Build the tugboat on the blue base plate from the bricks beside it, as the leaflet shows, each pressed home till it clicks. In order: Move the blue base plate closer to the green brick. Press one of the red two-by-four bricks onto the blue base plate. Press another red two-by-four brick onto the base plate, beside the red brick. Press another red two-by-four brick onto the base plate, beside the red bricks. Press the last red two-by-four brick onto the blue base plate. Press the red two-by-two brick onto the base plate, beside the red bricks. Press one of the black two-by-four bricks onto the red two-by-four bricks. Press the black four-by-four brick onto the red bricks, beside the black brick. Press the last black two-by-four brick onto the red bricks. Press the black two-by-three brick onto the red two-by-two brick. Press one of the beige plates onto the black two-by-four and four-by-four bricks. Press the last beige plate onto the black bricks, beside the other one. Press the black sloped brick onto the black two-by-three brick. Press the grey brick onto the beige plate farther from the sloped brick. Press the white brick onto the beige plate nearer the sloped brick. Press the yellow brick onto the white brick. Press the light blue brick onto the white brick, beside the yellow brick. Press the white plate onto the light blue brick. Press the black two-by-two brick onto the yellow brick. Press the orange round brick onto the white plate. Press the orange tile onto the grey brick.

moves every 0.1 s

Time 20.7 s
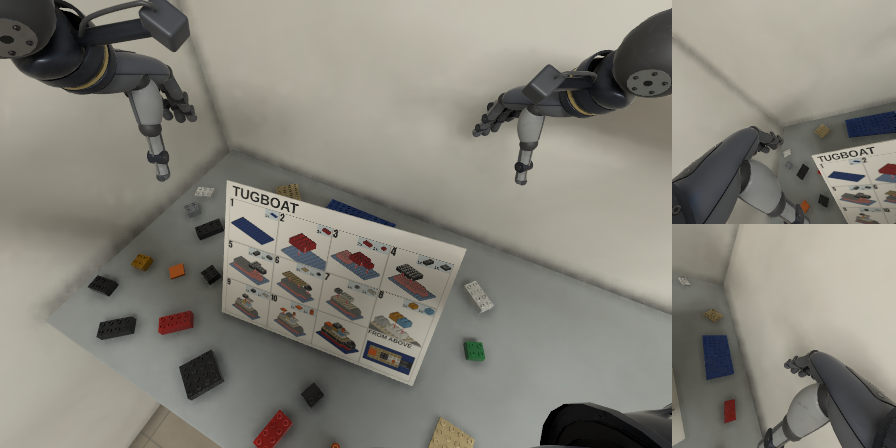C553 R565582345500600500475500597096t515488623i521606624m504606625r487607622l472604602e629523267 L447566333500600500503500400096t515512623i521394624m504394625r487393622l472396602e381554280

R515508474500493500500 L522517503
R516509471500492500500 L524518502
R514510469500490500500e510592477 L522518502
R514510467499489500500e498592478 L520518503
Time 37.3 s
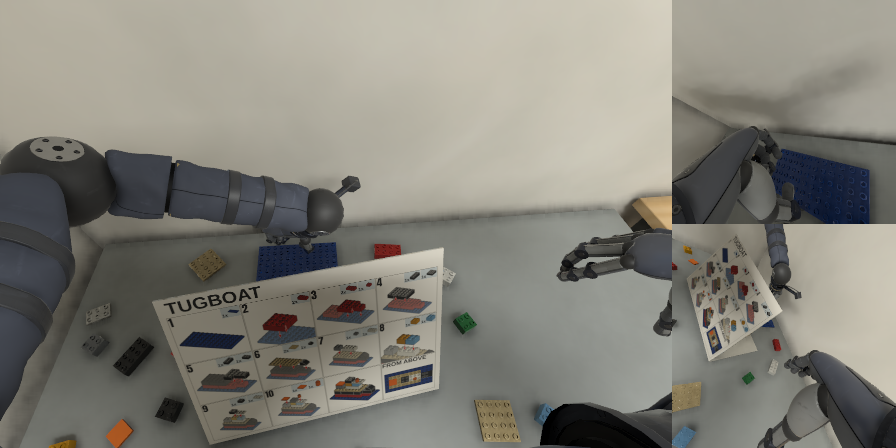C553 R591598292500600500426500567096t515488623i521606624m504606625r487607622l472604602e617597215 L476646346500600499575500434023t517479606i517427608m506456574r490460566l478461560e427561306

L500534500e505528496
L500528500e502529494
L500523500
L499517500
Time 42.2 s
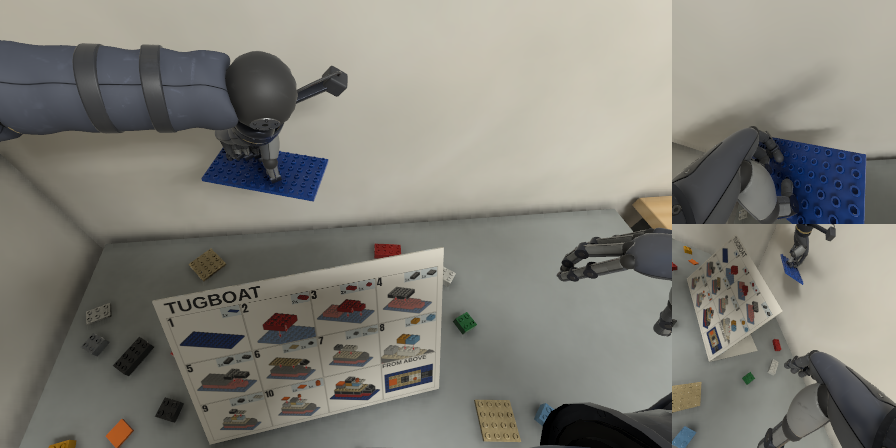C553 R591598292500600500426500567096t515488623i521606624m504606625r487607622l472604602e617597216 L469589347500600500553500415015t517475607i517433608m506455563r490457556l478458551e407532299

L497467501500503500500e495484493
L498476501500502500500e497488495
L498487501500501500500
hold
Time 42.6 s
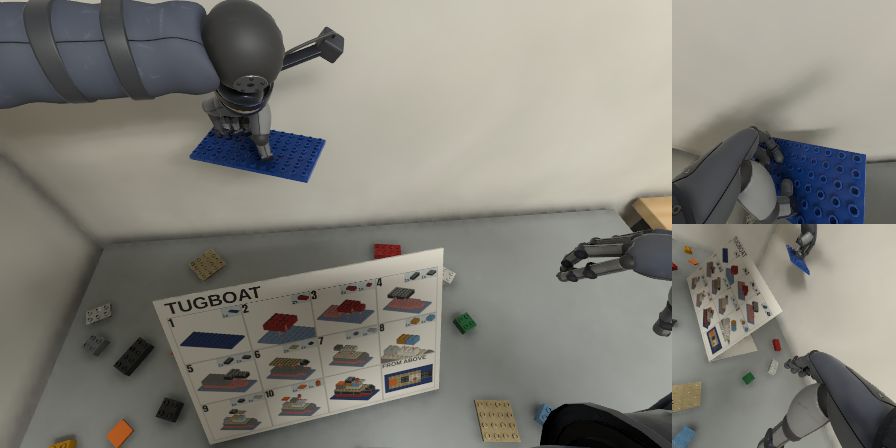C553 R591598292500600500426500567096t515488623i521606624m504606625r487607622l472604602e617597215 L468581347500600500550500414015t517475607i517433608m506455563r490457556l478458551e405526296

L500500500
hold
hold
B498500504
B493500511
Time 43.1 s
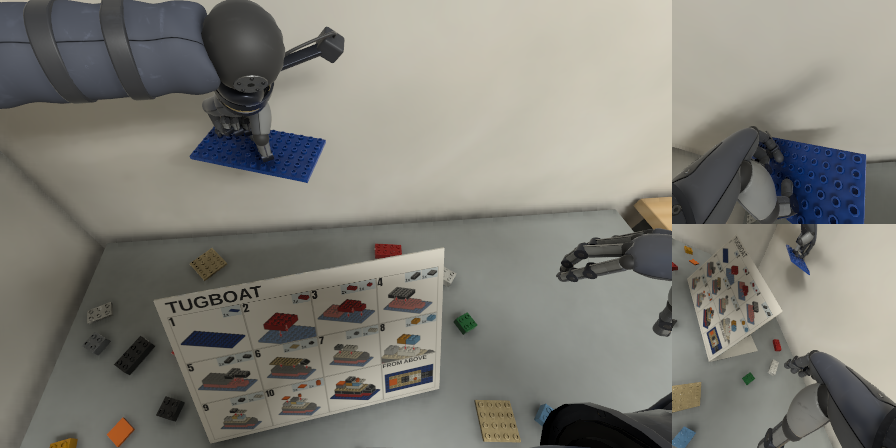C553 R591599292500600500426500567096t515488623i521606624m504606625r487607622l472604602e616597215 L468581347500600500551500414015t517475607i517433608m506455563r490457556l478458551e405526296

B488500519
B483500526
R499499498 B479499533
L499499498 B475499540
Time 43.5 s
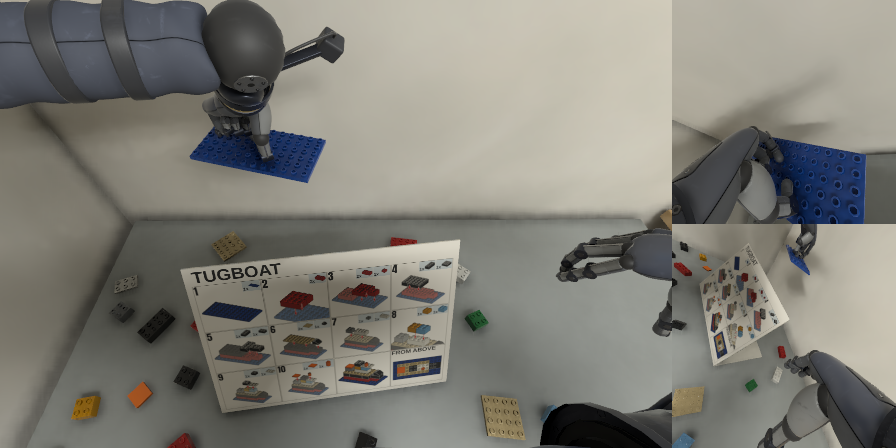C553 R591599292500600500426500567096t515488623i521606624m504606625r487607622l472604602e616597215 L468581347500600500551500414015t517475607i517433608m506455563r490457556l478458551e406527299

B470499546
R500500500 L499499499 B466498552
B463498559
R499499499 B460498562
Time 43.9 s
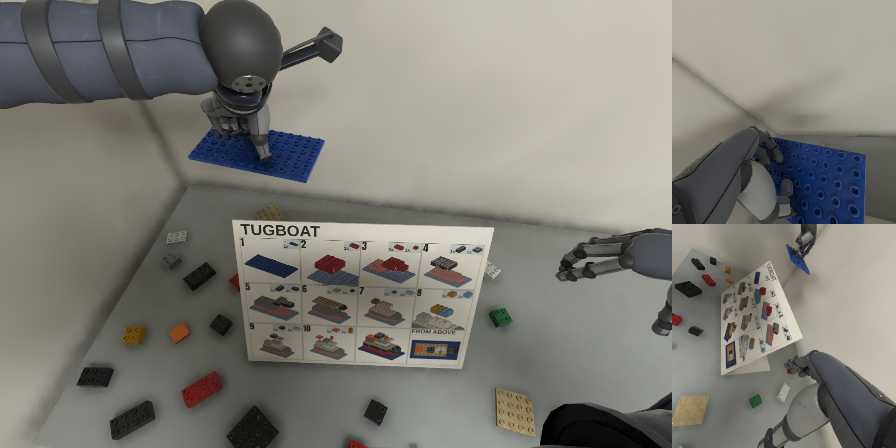C553 R591599292500600500426500567096t515488623i521606624m504606625r487607622l472604602e617597215 L468581347500600500551500414015t517475607i517433608m506455563r490457556l478458551e407527300

B457497567
B454497572
B452497574
L500499499 B451496577
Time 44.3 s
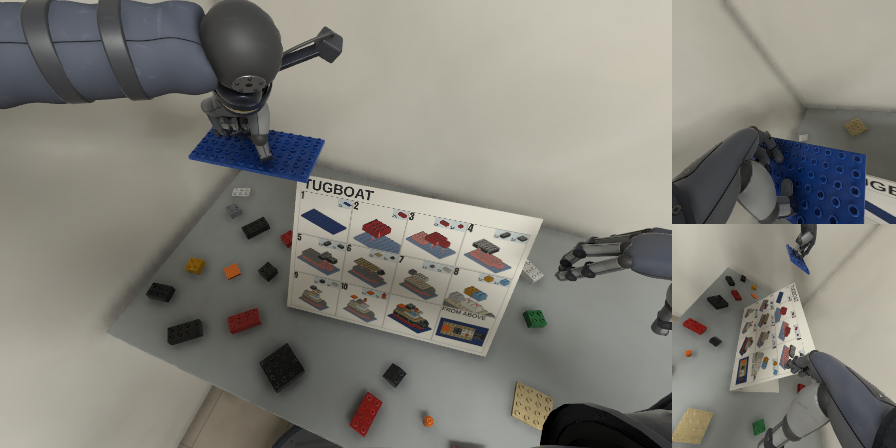C553 R591598292500600500426500567096t515488623i521606624m504606625r487607622l472604602e617597215 L468581347500600500551500414015t517475607i517433608m506455563r490457556l478458551e407527301

L500499499 B450496580
B449496579
B448496580
B448496581
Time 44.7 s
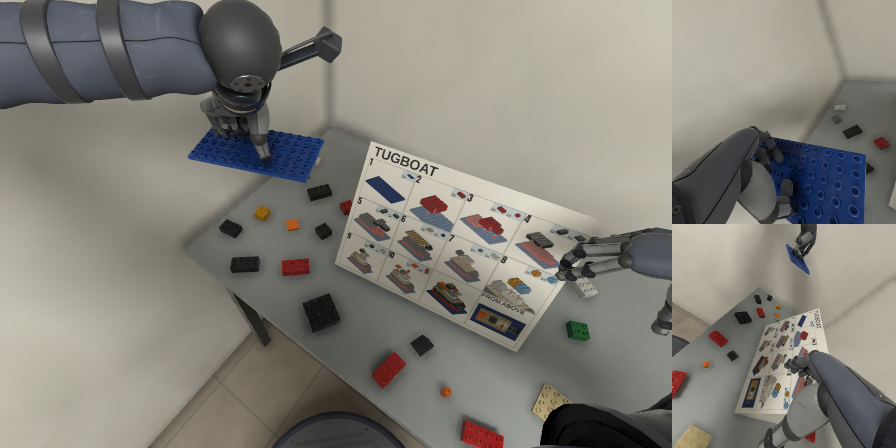C553 R591598292500600500426500567096t515488623i521606624m504606625r487607622l472604602e617597215 L467581347500600500551500414015t517475607i517433608m506455563r490457556l478458551e407527302

B449496579
B451496577
B452496575
B454496572
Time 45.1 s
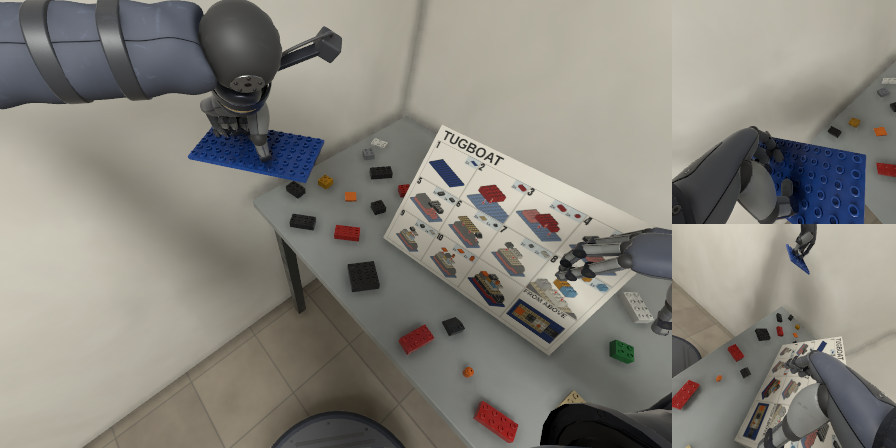C553 R591598292500600500426500567096t515488623i521606624m504606625r487607622l472604602e617597215 L467581347500600500551500414015t517475607i517433608m506455563r490457556l478458551e407527301

B456497568
B459497562
B462497558
B466497553
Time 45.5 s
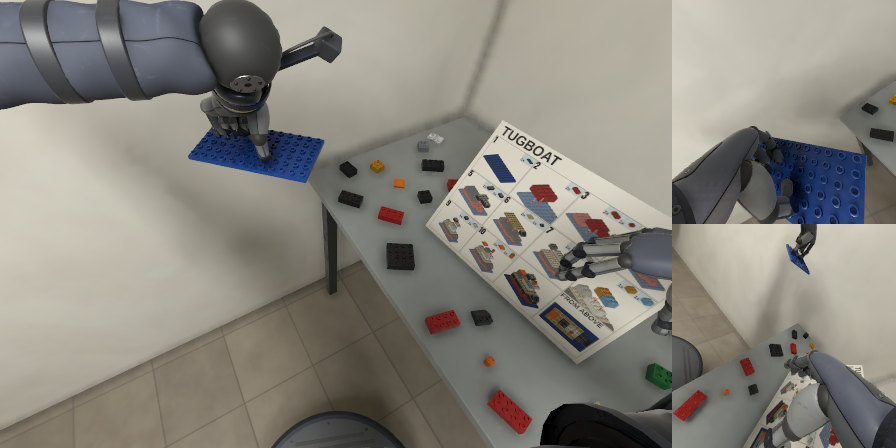C553 R591598292500600500426500567096t515488623i521606624m504606625r487607622l472604602e617597215 L467581347500600500551500414015t517475607i517433608m506455563r490457556l478458551e406527300

L501501501 B470498546
B474498539
R501500500 B478498533
L501500501 B482499526
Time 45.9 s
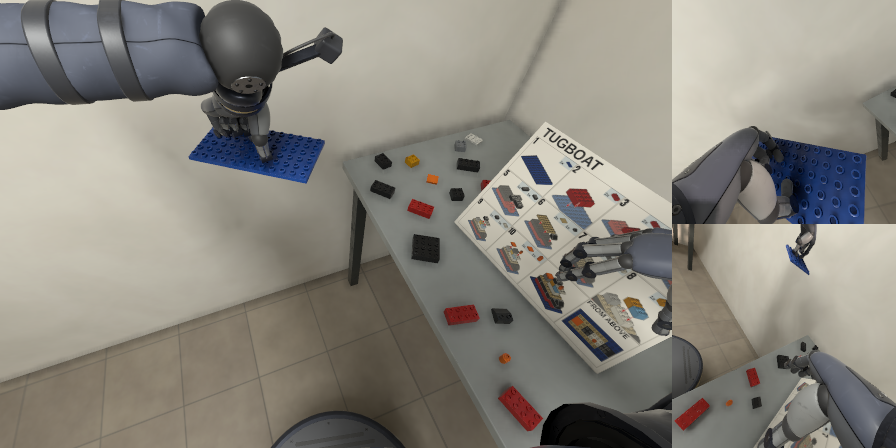C553 R591598292500600500426500567096t515488623i521606624m504606625r487607622l472604602e617597216 L468581347500600500551500414015t517475607i517433608m506455563r490457556l478458551e406527298

B487499518
R501501501 L501500501 B492499512
R501501501 L501500502
B500499499
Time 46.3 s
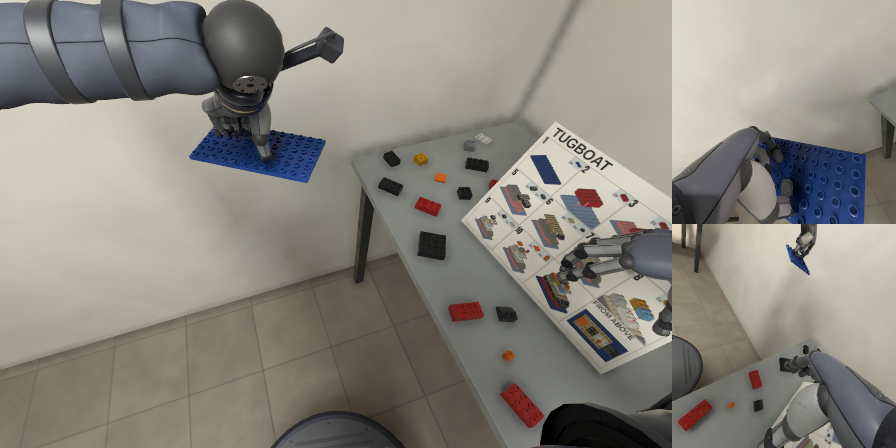C553 R591598292500600500426500567096t515488623i521606624m504606625r487607622l472604602e617597216 L468581347500600500551500414015t517475607i517433608m506455563r490457556l478458551e405527296

B501499494
B500499487
B500499480
R501500498 L501499499 B500499473
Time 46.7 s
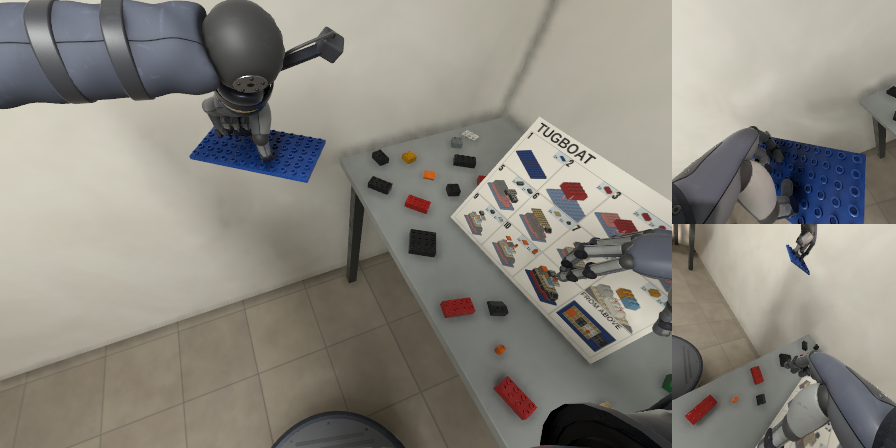C553 R591598292500600500426500567096t515488623i521606624m504606625r487607622l472604602e617597217 L468581347500600500551500414015t517475607i517433608m506455563r490457556l478458551e405527295

B500499466
B500499460
B500499454
B500499449
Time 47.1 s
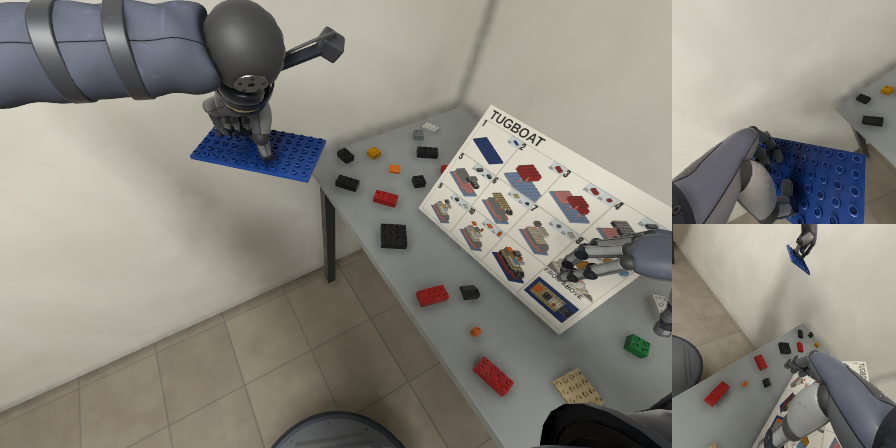C553 R591599291500600500426500567096t515488623i521606624m504606625r487607622l472604602e617597217 L468581347500600500551500414015t517475607i517433608m506455563r490457556l478458551e404527294

L501499499 B500499444
B499499440
R501500499 B499499435
L500500500500501500500 B500499430
